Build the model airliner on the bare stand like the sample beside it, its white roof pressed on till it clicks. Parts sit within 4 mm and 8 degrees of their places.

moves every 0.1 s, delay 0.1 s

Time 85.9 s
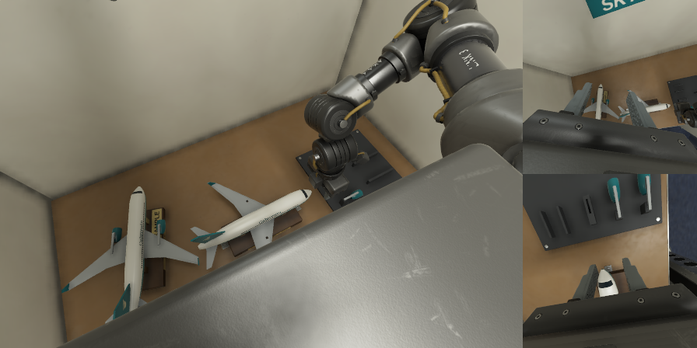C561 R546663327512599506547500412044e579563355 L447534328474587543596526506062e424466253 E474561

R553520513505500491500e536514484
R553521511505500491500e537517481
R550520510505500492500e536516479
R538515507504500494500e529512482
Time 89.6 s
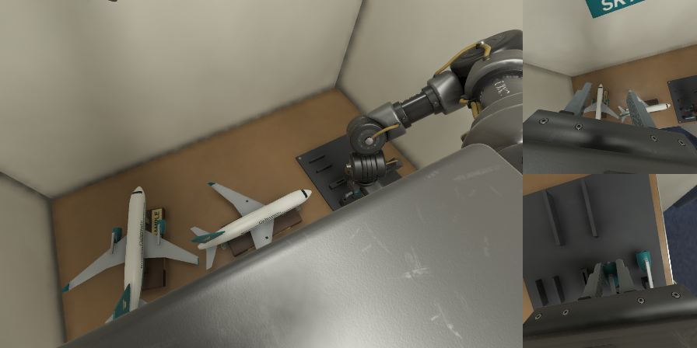C561 R579676334530594516547500412023e602573343 L447534328474587542596526506062e423466253 E474561

R455470497e432482534
R450473497e419478532
R447476496500500498500e414478525
R446479495e413475516
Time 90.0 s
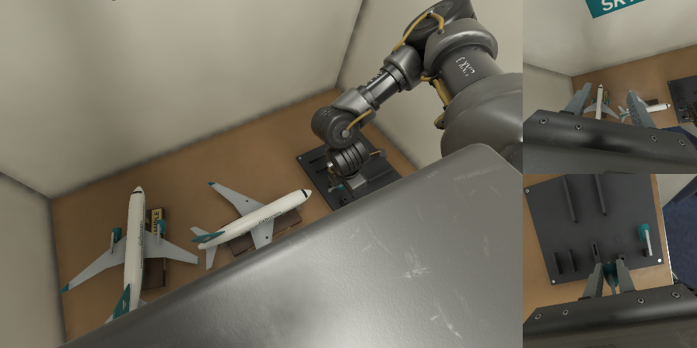C561 R561664332530594516547500412023e580565354 L447533328474587542596526506062e424466253 E474561

R446483495e420476507
R445486495500500500500e430482499
R444490495e434484493
R443494495500500500500e436484489
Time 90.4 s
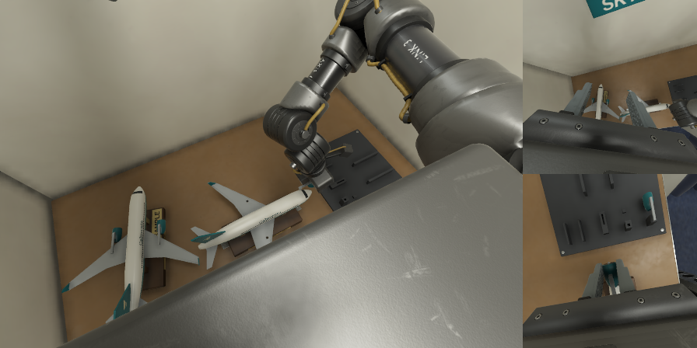C561 R541658331531594516547499412023e547556358 L447534328474587542596526506062e424466253 E474561

R442498495e442489486
R443502495500500500500
R445508495
R452513495
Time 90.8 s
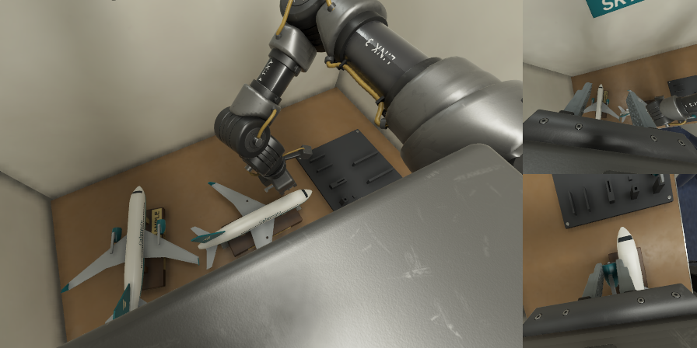C561 R514657329532593516547499412023e523552353 L447533328474587542596526506062e424466253 E474561

R469521497
R486525499501500501500
R497524500
R500519500
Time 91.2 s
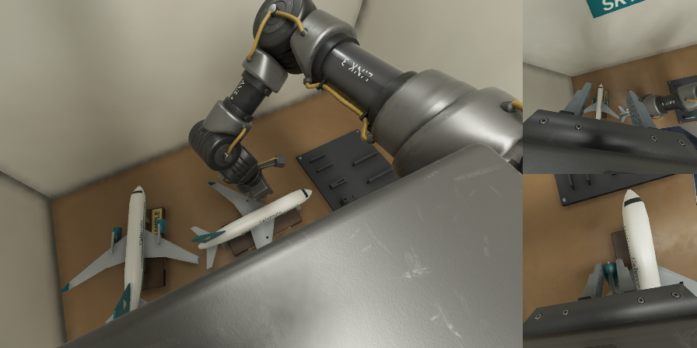C561 R503664328532593517547500412023e512559348 L447533328474587543596526506062e424466253 E474561

R501511500
hold
R500500500
hold
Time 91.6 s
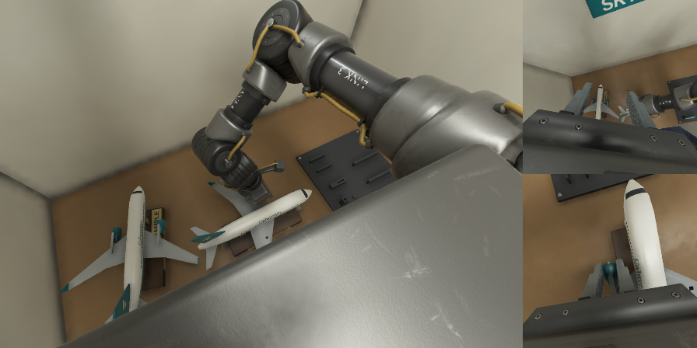C561 R503669327532593517547500412023e511563346 L447533328474587542596526506062e424466253 E474561

hold
R500501501
R500502501500500501500
R500503500
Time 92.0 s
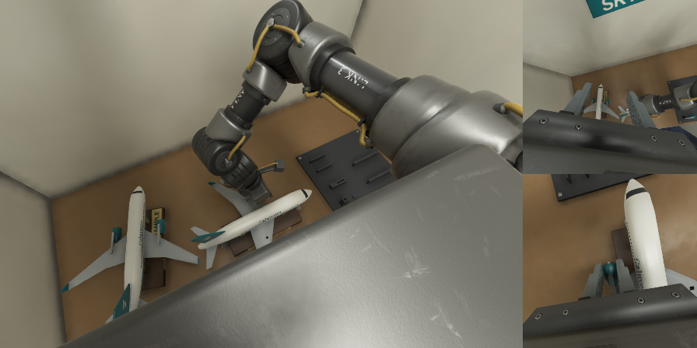C561 R503670328531593517547500412023e512563346 L447533328474587542596526506062e424466253 E474561

R500504500
R500505500
R500506500
R500507500
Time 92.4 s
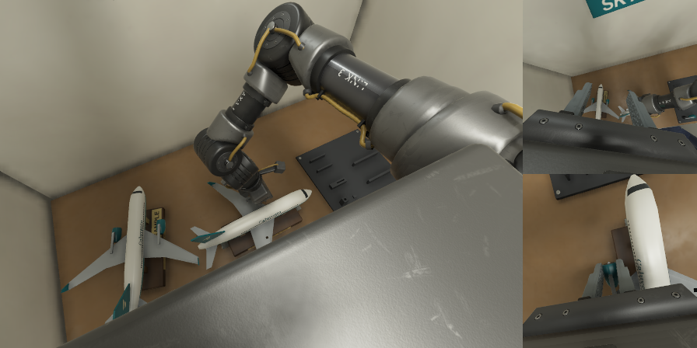C561 R503672328531594517547501412023e512564347 L447533328474587542596526506062e424466253 E474561

R500507500
R500505500
R500504500
hold
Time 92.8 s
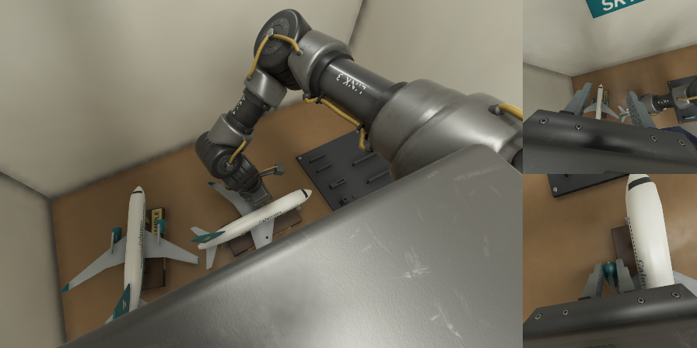C561 R503674328531594517547501412023e512567346 L447533328474587542596526506062e424466253 E474561

hold
hold
R500500500500500500512
hold
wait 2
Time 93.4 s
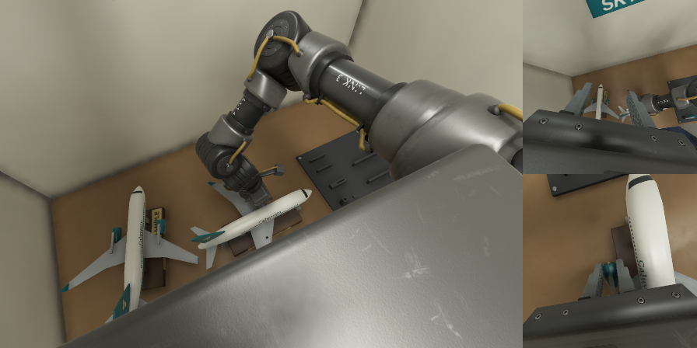C561 R503675328531594517547501412024e512567346 L447533328474587542596526506062e424466253 E474561

hold
hold
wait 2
R500492500
R500483500
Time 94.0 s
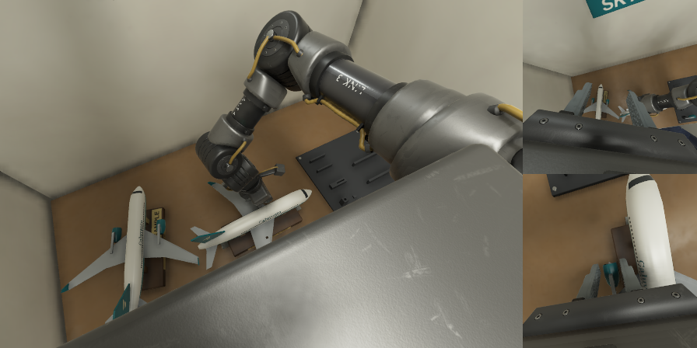C561 R503674328531594517547501412035e512567346 L447533328474587542596526506062e424466253 E474561

R500473500
R502467500
R511465499
R523470500499500500509
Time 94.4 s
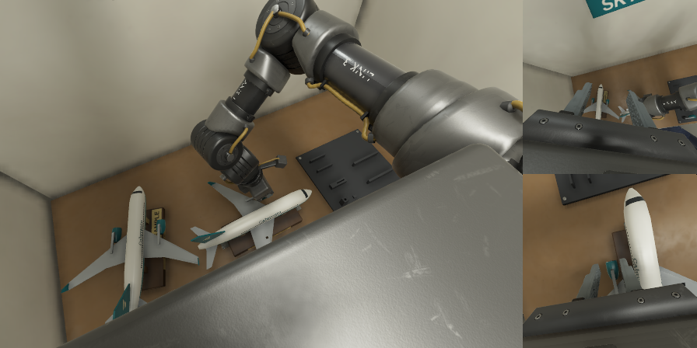C561 R503663328530594517547501412035e513559348 L447533328474587542596526506062e424466253 E474561

R538483500e526482513
R550494500e533494513
R556501499e537503512
R556504497
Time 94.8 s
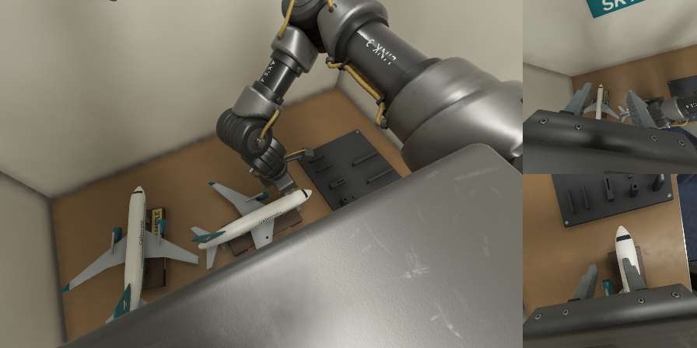C561 R517657328530594517547500412044e523552353 L447534328474587543596526506062e424466253 E474561

R556506496
R555508496
R555511495
R554513495
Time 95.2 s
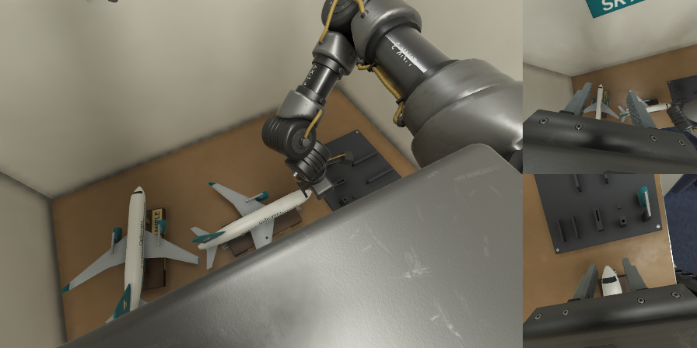C561 R543660326530594516547500412044e541557357 L447534328474587542596526506062e424466253 E474561

R554515494
R552517493e563522494
R552519492e573524487
R551520492e582523478
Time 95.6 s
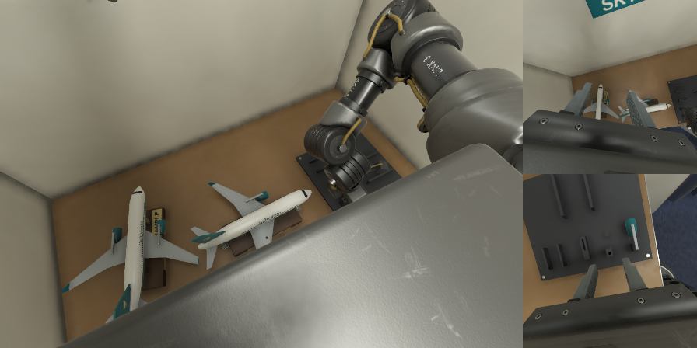C561 R565666324530594516547500412044e564564357 L447534328474587542596526506062e424466253 E474561

R549521492e588521467
R545521491e585518459
R535516494e565510462
R523510496e543503473
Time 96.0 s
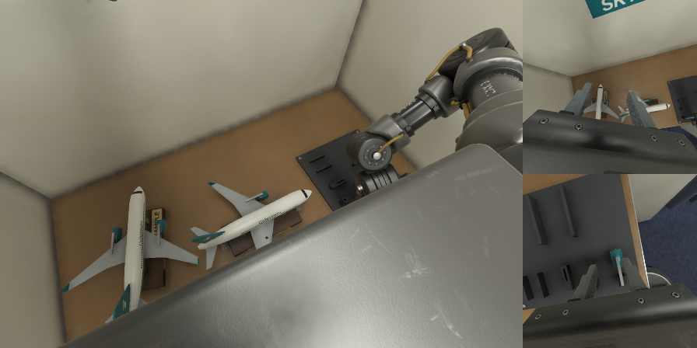C561 R584675321531594516547500412044e598573345 L447534328474587542596526506062e423466253 E474561

R510504499e521500485
hold
hold
hold
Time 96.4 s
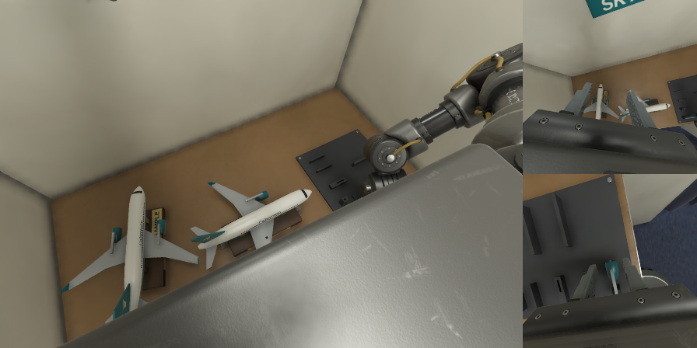C561 R589677320531594516547500412044e610574338 L447534328474587542596526506062e424466253 E474561

hold
R500506499
R499512499e504509495
R499518500e504513492
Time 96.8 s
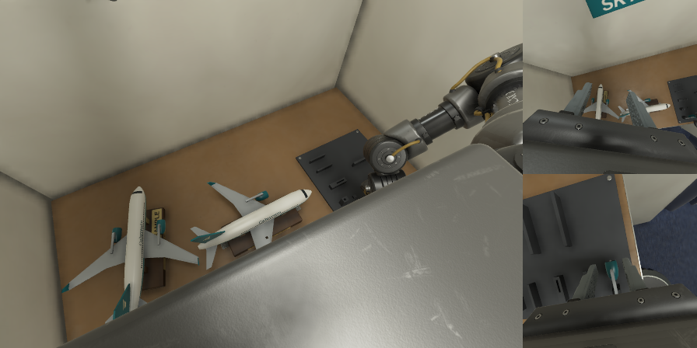C561 R588677320530594516547500412044e610575337 L447534328474587542596526506062e423466253 E474561

R499520500e503513493
R499518500e501509497
R500513500
R500506500
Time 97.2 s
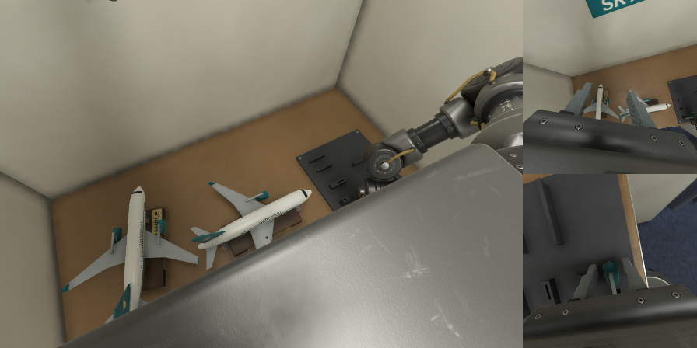C561 R588686320531594516547500412044e610580335 L447534328474587542596526506062e424466253 E474561

hold
hold
R500500499499500500474
hold
R500500500
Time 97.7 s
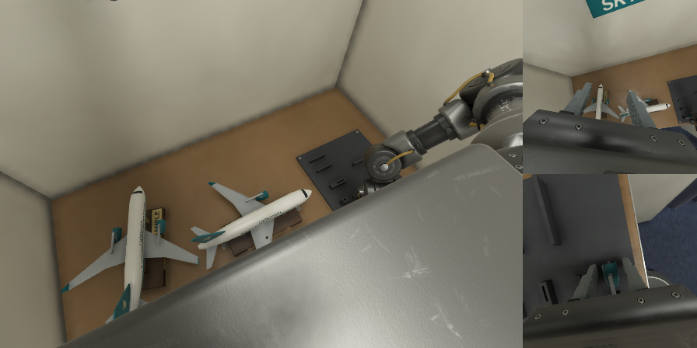C561 R588687320530594516547500412044e610580335 L447533328474587542596526506062e424466253 E474561

hold
hold
hold
R500500500500500500493
hold
R500500500500500500504
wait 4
R500492500
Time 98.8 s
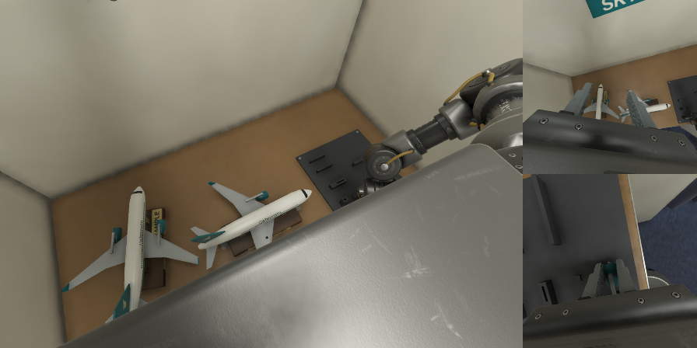C561 R588687320530594515547499412023e610580335 L447533328474587542596526506062e424466253 E474561

R499484500
R498476500
R494472501
R480470506
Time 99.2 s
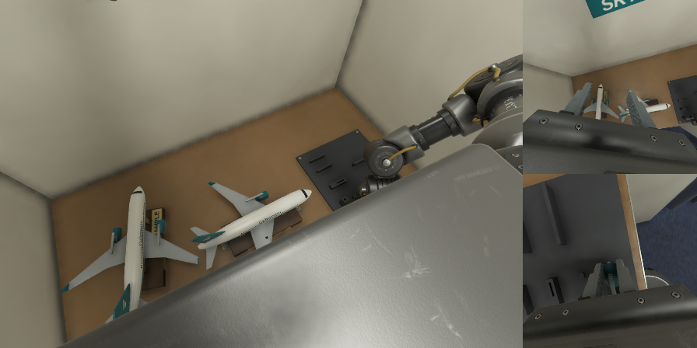C561 R588683320530594515547499412023e611578335 L447534328474587542596526506062e424466253 E474561

R465473510e450493535
R454476513e426486545
R449478515e413477544
R447479513e413474534
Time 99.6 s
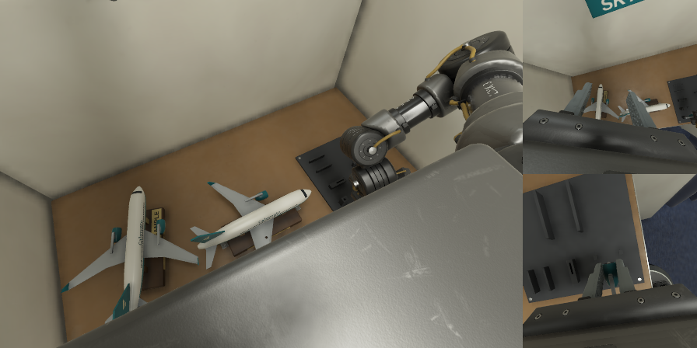C561 R575670323529594515547500412023e594573347 L447533328473587543596526506062e423466253 E474561

R447479510501500499500e420475524
R447480506e422473515
R447482503e428476506
R446484498e430475500
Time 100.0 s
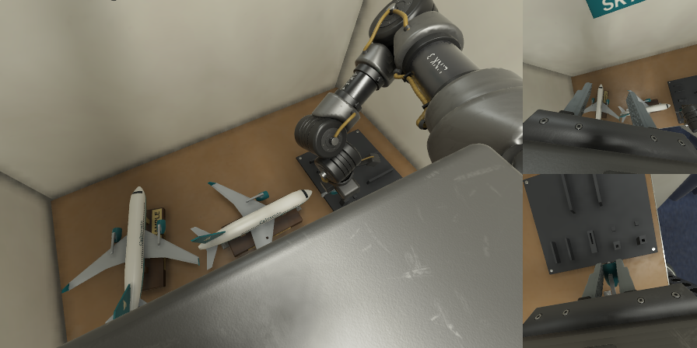C561 R554661328531594516547500412023e560563358 L447533328474587542596526506062e424466253 E474561

R446486492e430477493
R448489484e433484488
R452493475500499500500e437495483
R459498463e431500474
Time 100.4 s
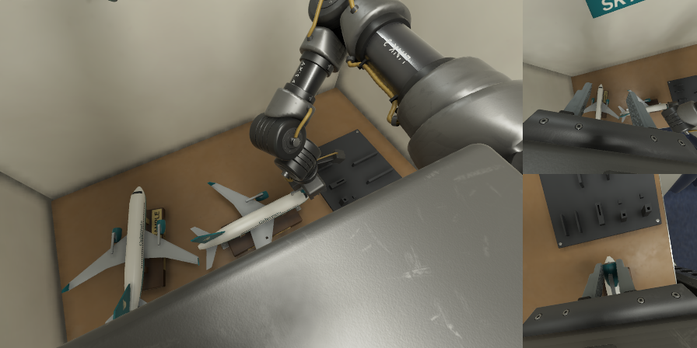C561 R532656325531594517547500412023e532554355 L447534328474587542596526506062e424466253 E474561

R469504455e432507467
R481512453500500499500
R489518456
R496524471
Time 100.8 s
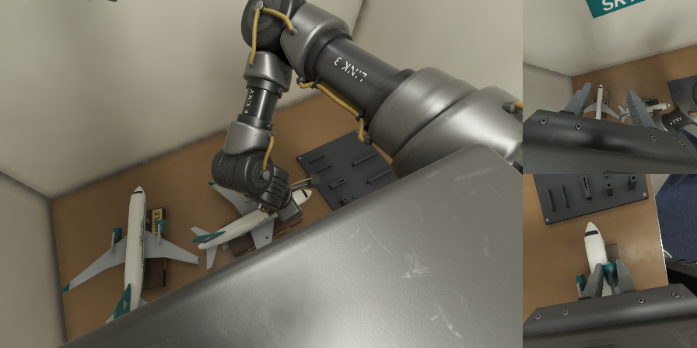C561 R519657308531593517548500412023e505557344 L447534328474587542596526506062e424466254 E474561

R499526488
R501524498
R501518501
R500510500
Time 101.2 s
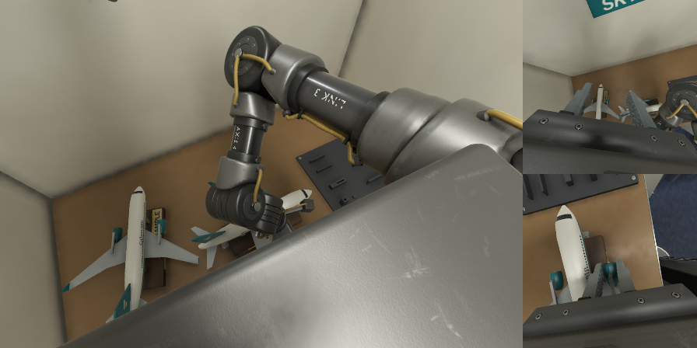C561 R517666300532593517548500412023e500569338 L447534328474587542596526506062e424466254 E474561

hold
hold
R500500500
R500500501
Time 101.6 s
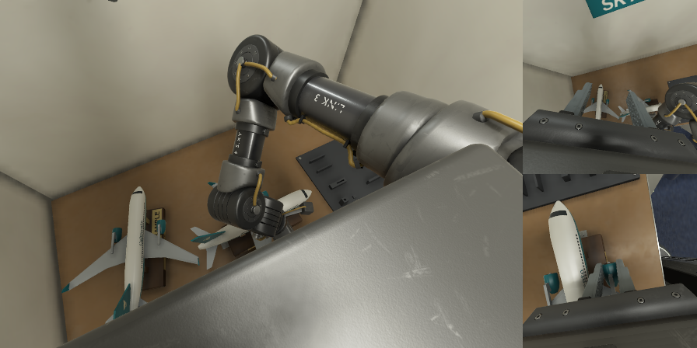C561 R517670300532593517548500412023e501571338 L447534328474587542596526506062e424466254 E474561

R500501501
R500501502501500501500
R500501501
hold
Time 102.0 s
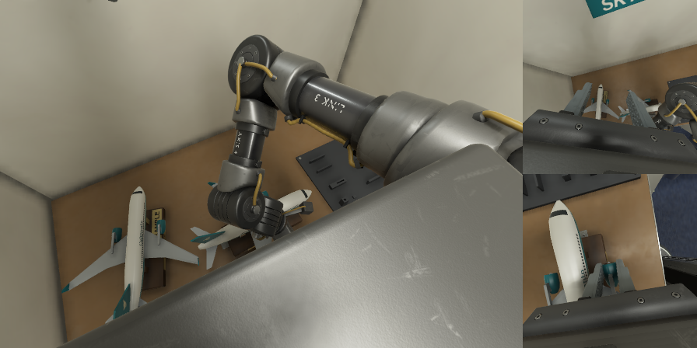C561 R517670300531593517548500412023e501572337 L447534328474587542596526506062e423466253 E474561

R499501500
R500503500
R500505500
R500506500
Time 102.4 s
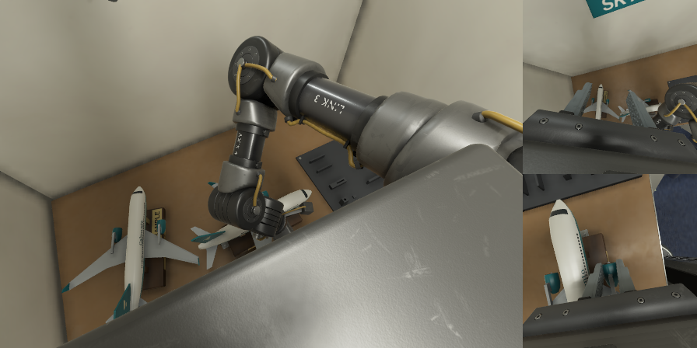C561 R517671301531593518548501412023e501572337 L447534328474587542596526506062e424466254 E474561

R500507500
R500507500
R500506500
R500506500500500500500
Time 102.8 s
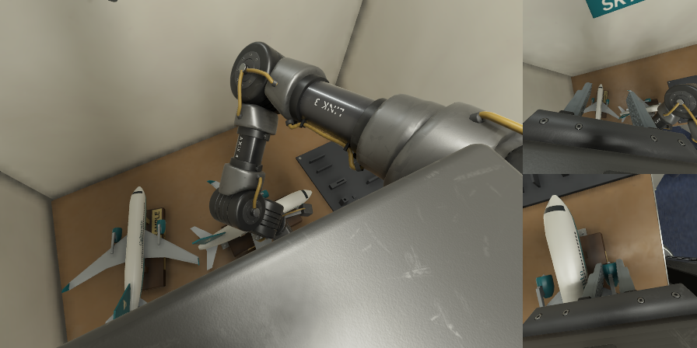C561 R517673300531593518548501412023e501574337 L447534328474587542596526506062e424466253 E474561

hold
R500502500
hold
hold
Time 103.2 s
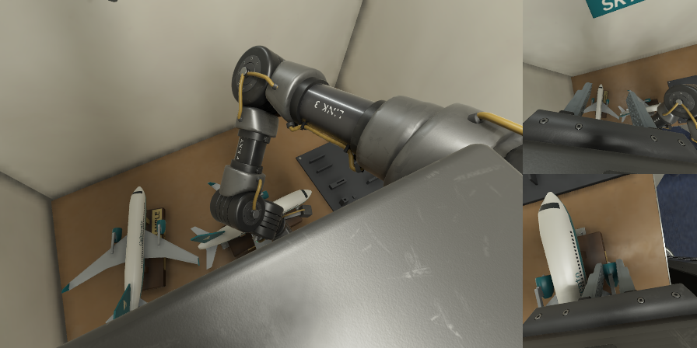C561 R517675300531593518548501412023e502576337 L447534328474587542596526506062e424466253 E474561

hold
hold
hold
R500500500501500499500
R501499500
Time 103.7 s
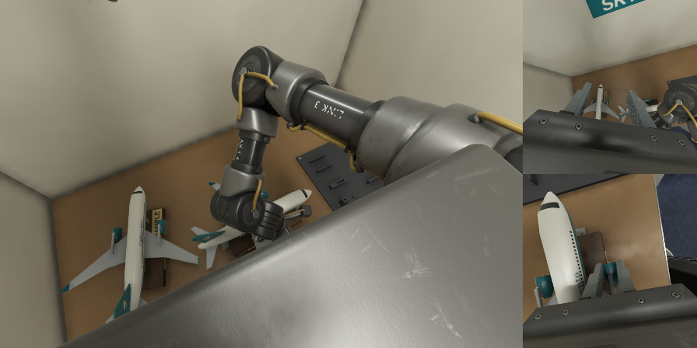C561 R517675300531593518548501412023e502576337 L447534328474587542596526506062e424466253 E474561

R501499500501500498500
hold
R500500500501500498500
R500499500501500498500
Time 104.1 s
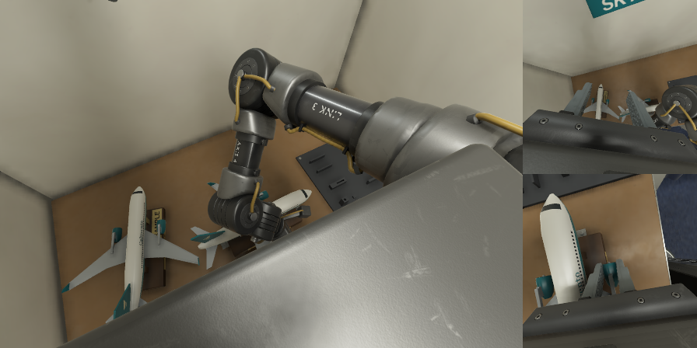C561 R517675301533592519548501412023e501576336 L447534328474587542596526506062e424466253 E474561

R500499500501499498500
R500499500500499498500
R500500500500500498500
R500500500
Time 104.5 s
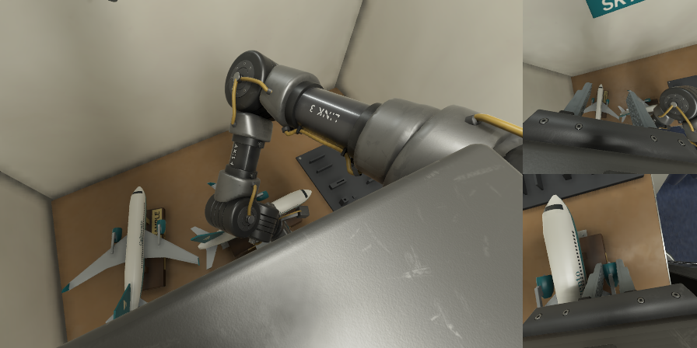C561 R517675301535591520549500413023e499576334 L447534328474587542596526506062e424466253 E474561

R500500500501500499500
R501499500
hold
hold
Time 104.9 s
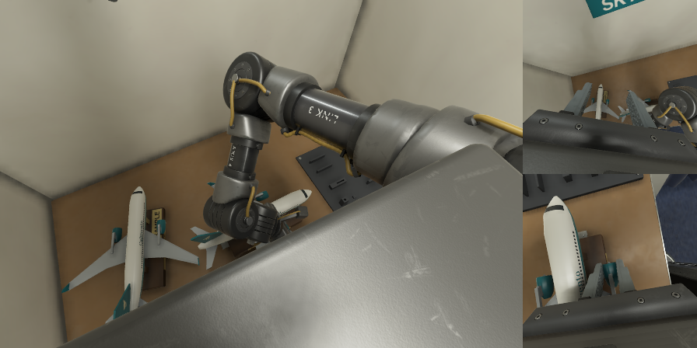C561 R518675301537591521549500413023e498576334 L447534328474587542596526506062e424466253 E474561

hold
R500500500500500500512
hold
hold
hold
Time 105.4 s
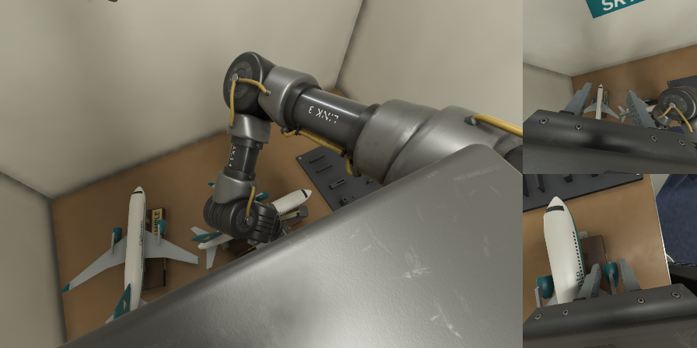C561 R518675301537591521549500413035e498576334 L447534328474587542596526506062e424466253 E474561

R500497500
R500490500
R500481500
R500472499
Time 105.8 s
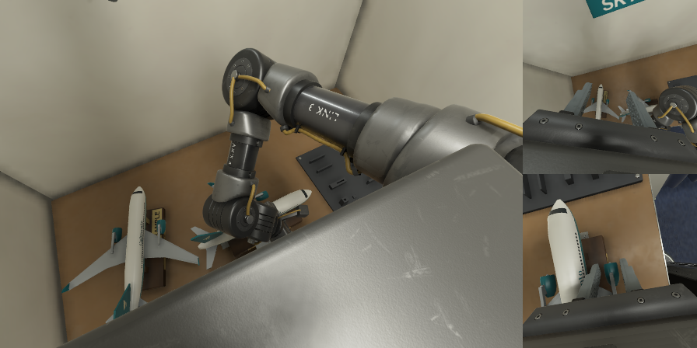C561 R518672301537591521549500413035e498575334 L447534328474587542596526506062e424466253 E474561

R500467502500500500540e493470503
R500465506500500499540e494463505
R499465512500500499540e496454506
R499466519500500500528e503452508
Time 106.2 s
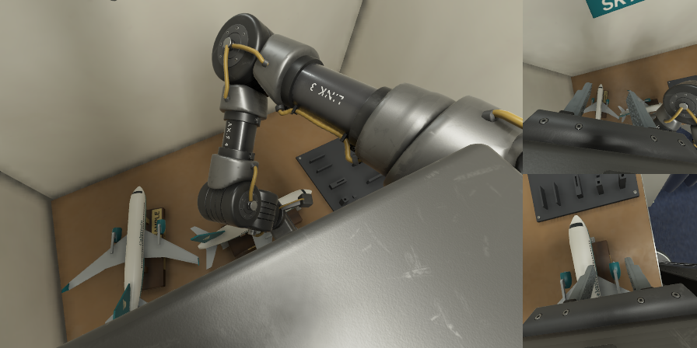C561 R518660302537591521549500413052e496563336 L447533328474587542596526506062e424466253 E474561

R499468524e513454513
R499469526
R499474523
R499481517
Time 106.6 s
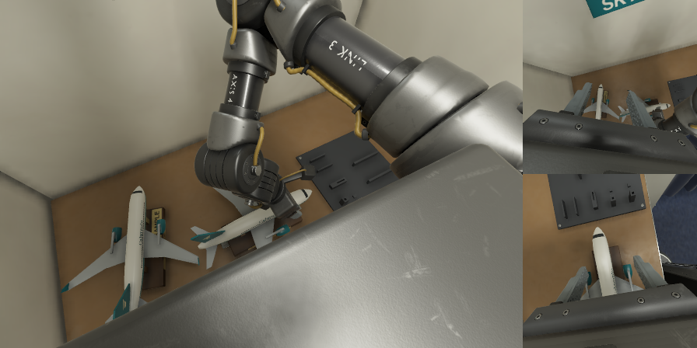C561 R517646311537591521549500413080e500544341 L447533328474587543596526506062e424466253 E474561

R500489510
R500495504
hold
hold
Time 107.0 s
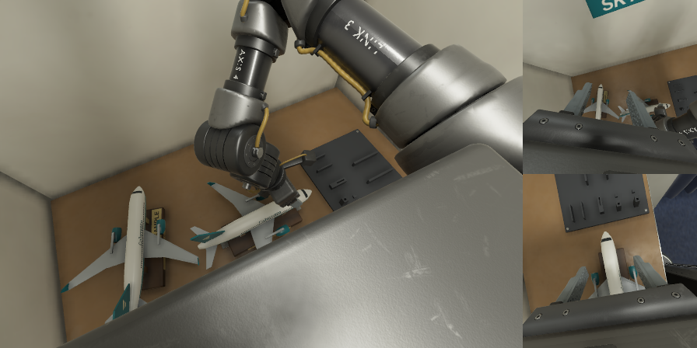C561 R517640316537591521549500413080e505537343 L447533328474587542596526506062e424466253 E474561

hold
R500500500
hold
hold
hold
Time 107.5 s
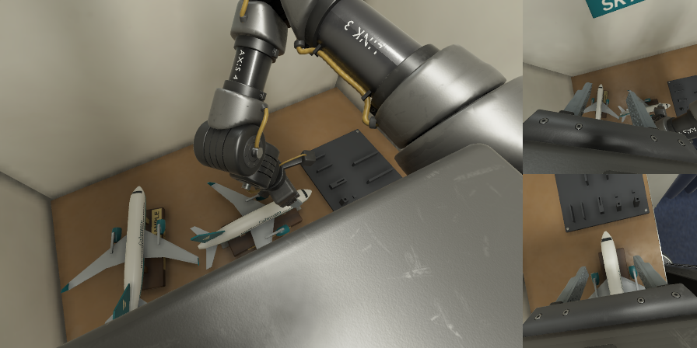C561 R517641316537591521549500413080e504537343 L447533328474587542596526506062e424466253 E474561

hold
hold
hold
hold
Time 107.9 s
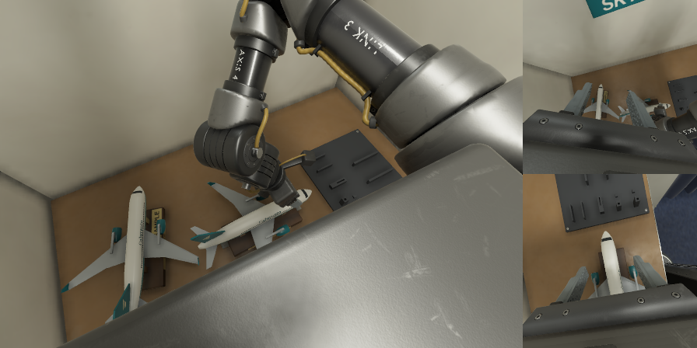C561 R517640316537591521549500413080e505537343 L447533328474587542596526506062e424466253 E474561

hold
hold
hold
hold
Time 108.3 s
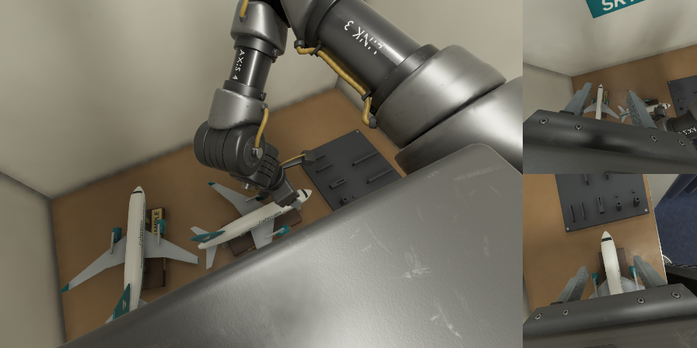C561 R517641316537591521549500413080e504537343 L447533328474587542596526506062e424466253 E474561

done
